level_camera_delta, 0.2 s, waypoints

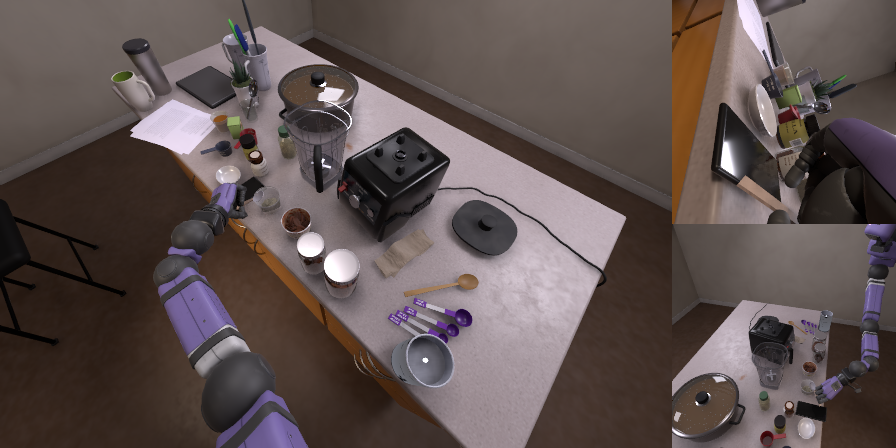R -273 601 425, 38 81 44, -35 -31 88, 8, tips 17 29 104, 18 66 105, 6 36 87, -9 31 78, -18 32 70. Base. Camera 637, 0 86 51, 100 0 0

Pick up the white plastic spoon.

R504508502500500500501t500500500i500500500m500500500r499500499l500500500 B500500500
